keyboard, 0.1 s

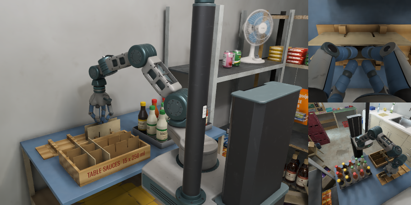R -271 520 1232, 0 100 0, -100 0 9, 18, tips 0 -18 157, 19 0 157, 0 19 158, -18 0 158. Base. Camera 613, 0 32 95, 100 -1 0

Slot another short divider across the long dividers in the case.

> f1 x10
